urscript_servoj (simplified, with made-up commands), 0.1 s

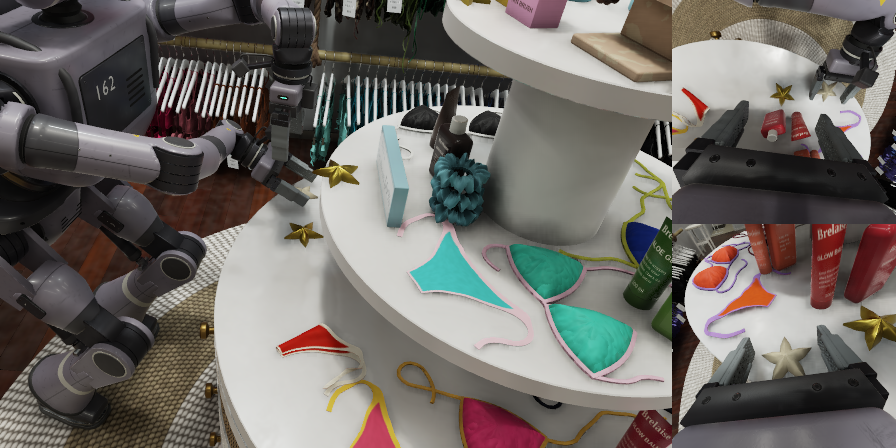R joints 77 -17 -110 77 18 -85 -72, 492 132 27, 89 4 -46, 5 -100 0, 88. L joints 109 2 -91 64 108 -98 63, 478 -4 222, 0 0 -100, 0 100 0, 94. Torso joints 193. Camera 700 -863 743, -10 77 -63, 97 21 10
right: servoj([1.3394, -0.2882, -1.9258, 1.3414, 0.3121, -1.4901, -1.2505])
right: rq_move(16)
left: servoj([1.9059, 0.0322, -1.5931, 1.1135, 1.8786, -1.7069, 1.1013])
left: rq_move(0)
set_torso([0.193])

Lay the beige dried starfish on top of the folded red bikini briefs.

right: servoj([1.3292, -0.2914, -1.9344, 1.3308, 0.3053, -1.4835, -1.2451])
